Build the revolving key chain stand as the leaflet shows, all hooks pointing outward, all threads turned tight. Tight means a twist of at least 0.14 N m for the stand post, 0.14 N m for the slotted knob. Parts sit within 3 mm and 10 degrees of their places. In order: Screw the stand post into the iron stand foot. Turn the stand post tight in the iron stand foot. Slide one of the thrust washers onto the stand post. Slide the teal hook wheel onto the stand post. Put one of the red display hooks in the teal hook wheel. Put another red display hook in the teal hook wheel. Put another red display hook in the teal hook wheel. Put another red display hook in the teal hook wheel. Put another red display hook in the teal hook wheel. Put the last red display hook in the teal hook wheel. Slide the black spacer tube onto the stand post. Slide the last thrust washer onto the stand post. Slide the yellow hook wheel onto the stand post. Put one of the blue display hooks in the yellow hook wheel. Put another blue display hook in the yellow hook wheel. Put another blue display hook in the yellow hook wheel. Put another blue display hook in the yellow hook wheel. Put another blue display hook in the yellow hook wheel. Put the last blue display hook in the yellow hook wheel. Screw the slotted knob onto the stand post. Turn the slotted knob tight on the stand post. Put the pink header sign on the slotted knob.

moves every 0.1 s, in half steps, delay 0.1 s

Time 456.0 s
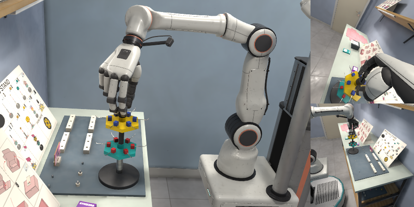C523 R487605493500600499463499407038t521537676i533596678m509597678r486557594l470556585e594552536

R498500504498426498500
R498500502500436496500
R498500500500446496500
R500500500500460498500
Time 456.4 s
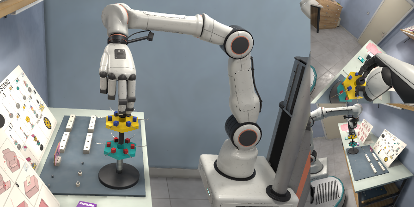C523 R486605493501600498522498402038t521537676i533596678m509597678r486557594l470556585e576555534

R500500502500472498500
R502498502500484498500
hold
hold
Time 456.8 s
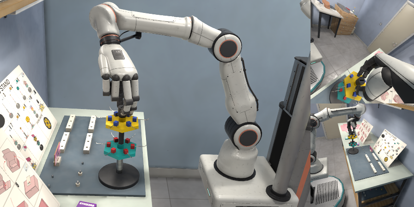C523 R486605493502600498544498410038t521537676i533596678m509597678r486557594l470556585e567558533

Rt500502500i500497500m500497500
R502498502t500505500i500495500m500495500
Ri500495500
Rt500504500i500494500m500495500
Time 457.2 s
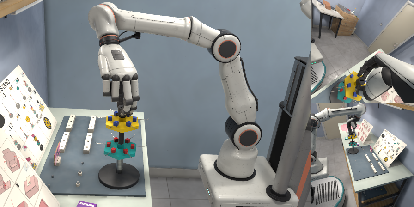C523 R486605493502600498544498410031t521540676i533592678m509593678r486557594l470556585e567558533

R502498502t500504500i500494500m500495500
Ri500494500m500495500
Rt500504500i500494500m500501500
Rt500501500i500499500m500498500
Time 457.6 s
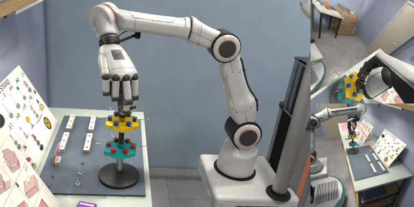C523 R486605493502600498544497410023t521543677i534586679m509590679r486557594l470556585e567558533

Rt501506498i500497498m499496498r500500498l500500499
Rt501510497i499495498m499492497r500500496l501500496
Rr500500496
Rr500500496l501501496
Rr500500496l501501496
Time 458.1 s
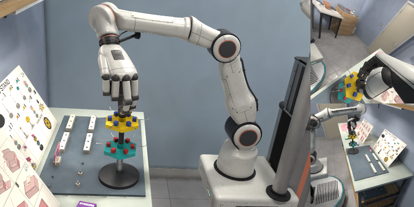C523 R486605493503600498544497410021t521545676i534585678m509589678r486557591l470556582e567558533

Rr500500496
R502498502500502500500r500501496l500501497
R502498502500512500500r500501496l500501497
R502498502500522500500
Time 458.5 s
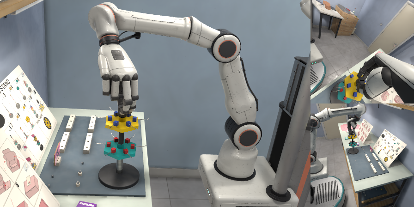C523 R486605493503600498543497410021t521545676i534585678m509589678r486557586l470557578e567558533

R502498502500534500500r500501496l500501497
R502498500500546502500t501511497i499495498l500501497
R504498502502560502500t501512497i499494498m500492497r499501497
R504498502500570502500t501514496i499493498r499502498l500501498
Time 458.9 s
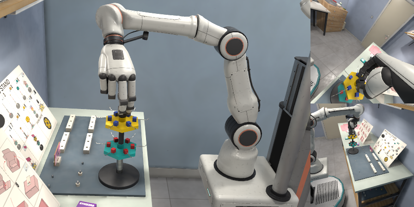C523 R486605493503600498525498403021t521545676i534585678m509589678r486558582l469558574e575556534

R502498500500574504500m500491497
R504498500500576504500r500502499
R504498500500574504500r500502499
R502498502500572504500
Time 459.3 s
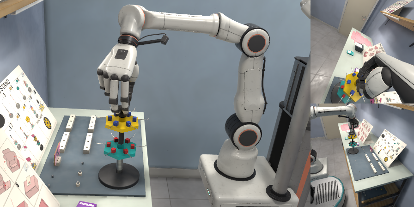C523 R487605493502600498467499406020t521545676i534584678m509589678r486560579l469560572e594552536

R502498502502568502500
R502498500502564502500
R502498500502560504500
R502498502502558504500
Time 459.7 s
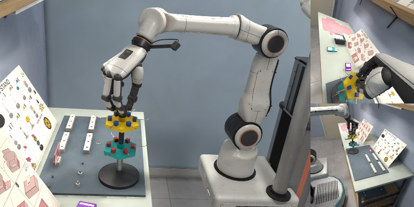C523 R487605492501600498425499433020t521545676i534584678m509589678r486561579l469560572e608552538

R502498502502558502500
R502498502502558500500
R502498502502556500500
R500498502502560500500
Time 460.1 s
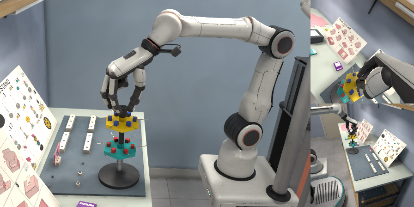C523 R486605492500600498406499466020t521545676i534584678m509590678r486561579l469560572e614553541

R502498502502562500500
R502498502504568500500
R500498502504570500500
R500498502502572498500
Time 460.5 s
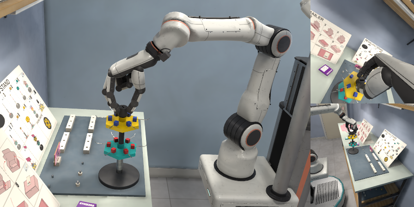C523 R486605492498600498401499511020t522546676i534584678m509590678r486561579l469560572e611552542

R500498502502574498500
R500500500502574498500
R500500500502572496500
R500500502502572496500
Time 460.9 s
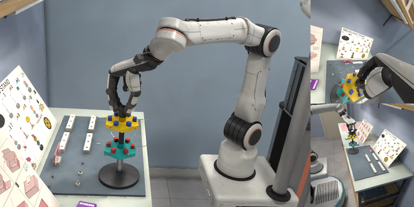C523 R486605492497600500426498567020t522545676i534584678m509589678r486561579l469560572e599552535

R500500502502564496500
R502500502502552496500
R502502502500538496500
R502502500500526498500
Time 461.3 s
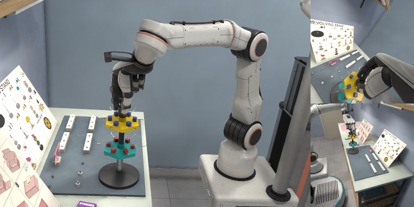C523 R485605492497600502466498594020t522545676i534584678m509589678r486561579l469560572e585554524

R502500502500514498500
hold
hold
hold
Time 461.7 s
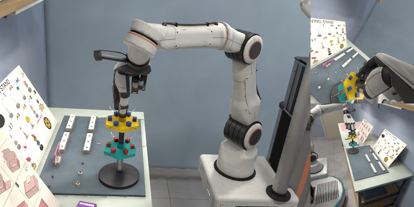C523 R485606492498600502478498598020t522545676i534584678m509589678r486561579l469560572e581555521

Rt500506499i499497499m500496499
R504500502500496498500t499500500i500499500m500499500
R504500502500488500500t500499500i500501500m500501500
R504500500498480500500t500499500i500502500m500502500
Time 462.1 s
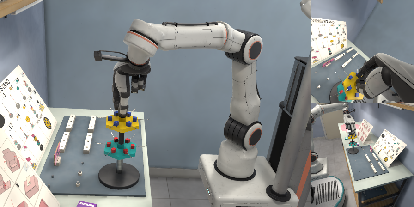C523 R485605492499600502476498597022t522544676i534585678m509590679r486561579l469560572e581555521

R504500500498466500500t500498500i500502500m500503500
R504500502500452500500t500497500i500502500m500503500
R504496504500440500500t500493500i500510500m500506500r500498505l501498505
R504494504498430502500t500495500i499512499m500504499
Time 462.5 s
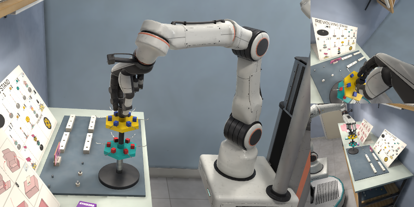C523 R486606492500600502450498586028t522541676i534588678m509593678r486561579l469560572e587553526

R504496504498424502500i499508499r500497510l501497508
R506496502498426502500t499499500i500501500l500499505
R504496502496424502500r500500505l500500504
R504496502496424504500r500500503l501500502
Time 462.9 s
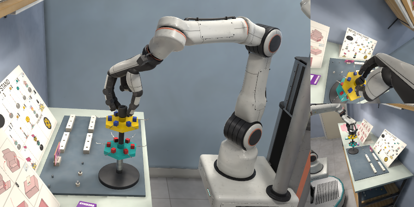C523 R486606492500600501412499548038t522537676i534597678m509597677r486558589l469556580e601552537

R504496504496428504500r500500503l501500502
R504496504496432504500l500500502
R502496504496436504500r500499502l500500502
R502496502498440504500r500499502
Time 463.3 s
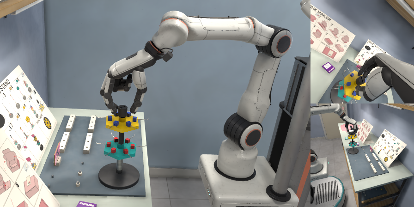C523 R487606492500600500400500496038t521537676i534596678m509597677r486558592l469557583e612553542

R500496502498442502500l501499501
R500498504498444502500l501499501
R500498504496442502500
R500498504496442502500
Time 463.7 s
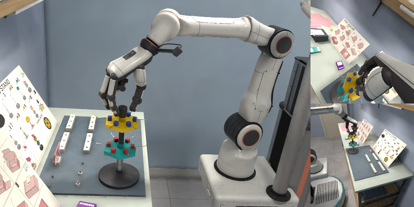C523 R487606492500600499411500454038t521537676i534596678m509597677r486557594l470556584e614553540

R500498504498442500500
R500500504498440500500
R498498504498436500500
R498498504498430500500
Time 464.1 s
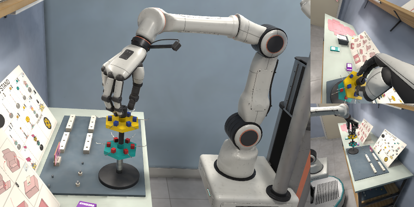C523 R487606493500600499435499424038t521537676i534596678m509597677r486557594l470555584e606552537

R498500504498426498500
R500500504498426498500
R498500504498426498500
R498498504500426498500
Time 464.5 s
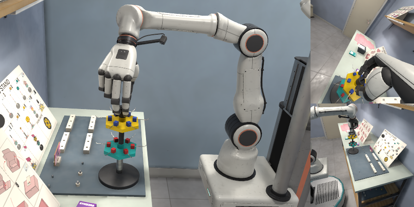C523 R487606493500600498483498401038t521537676i534596678m509597677r486557594l470555584e590552536

R498500502500436496500
R500500500500446496500
R500500502500460498500
R500498502500472498500
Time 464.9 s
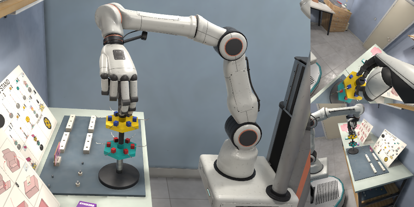C523 R486606493501600498535498406038t521537676i534596678m509597677r486557594l470555584e572556534

R500498502500486498500
hold
hold
hold
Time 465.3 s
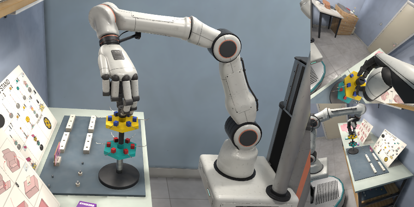C523 R486606494502600498543498410038t521537676i534596678m509597677r486557594l470555584e567558533

Rt500504500i500495500m500496500
hold
Rt500504500i500494500m500496500
Rt500504500i500494500m500496500
Ri500495500m500496500
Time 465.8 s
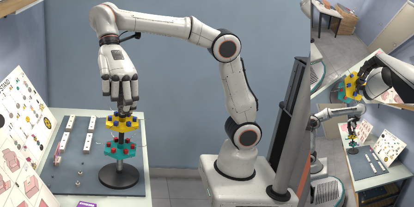C523 R486606494502600499543498410029t521541676i534590678m509592678r486557594l470555584e567558533

Rt500504500i499494500m500496500
Rt500504500i499494500m500501500
Rt500501500i500499500
Rt500504499i499497499m500497499r500501499l500500499
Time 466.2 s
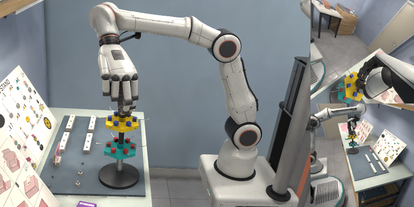C523 R486605493502600498543498410023t521544677i534585679m509591678r486557594l470555584e567558533

Rt501509497i499495497m499494498r500500496l501500496
Rt501505498i499495498m500495499
Rt501506498r500500496l501501496
Rt501508498i499495499m500496499r500500496l501501496
Rt501510497i499494498m499495498r500500496
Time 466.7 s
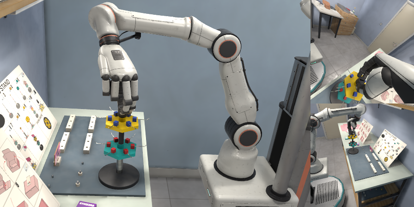C523 R486606493502600498543498410022t521545676i534585678m509590678r486557590l470556580e567558533

R502498502500504500500t501509498r500501496l500501497
R502498502500514500500r500501496l500501497
R504498502500528500500r499501496l500501497
R504498502500542500500t501509498r499501496l500501497
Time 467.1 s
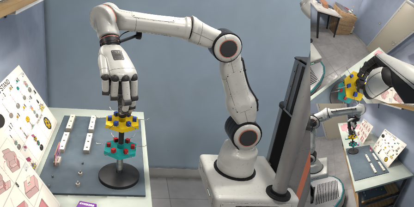C523 R486606493502600498541498409021t521545676i534585678m508590677r486557586l470557577e568558533

R504498502500554500500t501511497i499494498m500495498
R504498500500566502500t502512497i499493498m500494498r500502498l500501498
R504498500500572502500t502513497m500493498r500502498
R504498500500574502500l500501499
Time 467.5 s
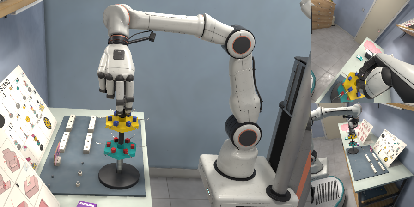C523 R486606493503600498501498400020t521545676i534585678m509590677r486558581l469559573e581554535

R504498500500576504500r499502499
R504498500502574504500
R504498500500570504500
R502498500500566504500
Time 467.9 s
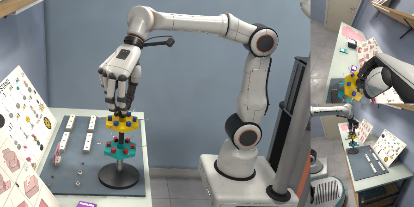C523 R487606493502600498455499411020t521546676i534585678m509590678r486560580l469560572e600552536

R502498500502562502500
R502498500502558502500
R502498500502558502500
R502498500502558502500
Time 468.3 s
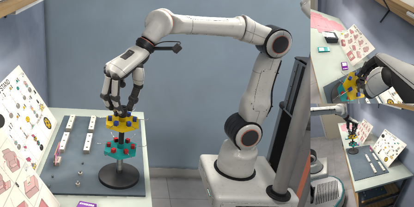C523 R487606492501600498418499442020t521546676i534585678m509590678r485561580l469560572e612552539

R500498500502558502500
R500498502502558502500
R500498502502560500500
R500498500502564500500
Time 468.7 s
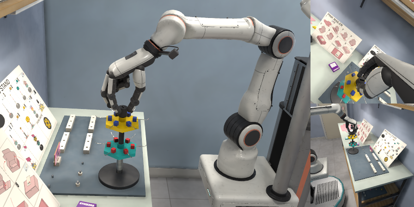C523 R486606492499600498401499487020t521546676i534585678m509590678r485561580l469560572e615553542

R500498500502568500500
R500498502502572500500
R498500502502574498500
R498500502502574498500
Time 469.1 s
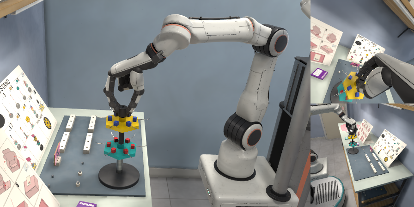C523 R486605492497600499407498537020t521546676i534585678m509590678r485561580l469560572e607552541

R498500502502574498500
R498500502502572496500
R498500502502568496500
R500502502502558496500
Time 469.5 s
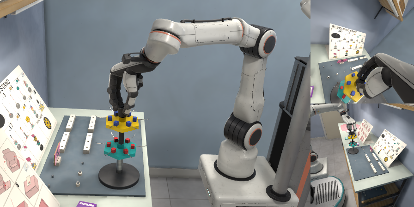C523 R486606492497600500441498581020t522546676i534585678m509589678r485561580l469560572e593552530

R500502502500546496500
R500502502500534496500
R500502502500520498500
R502500502500508498500
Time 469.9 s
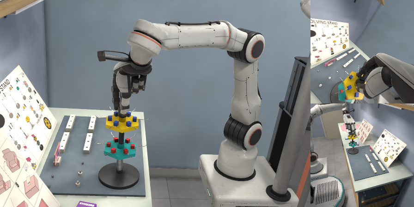C523 R485606492498600501475498597020t521546676i534585678m509590678r485561580l469560572e582555522

hold
hold
Rt501509497i498494498m500495498
R502500502500496500500t500503499i499498499m500498499
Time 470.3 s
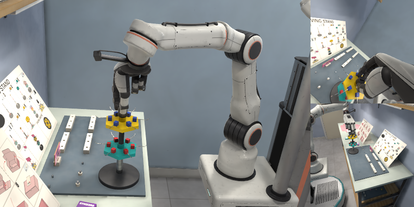C523 R485606492499600502478498598020t521546676i534585678m509590678r485561580l469560572e581555521

R502500502500488500500t500499500i500501500m500501500
R504500500500480500500t500499500
R504500500500468500500t500498500i500502500m500502500
R504498502500456500500t500498500i500502500m500503500
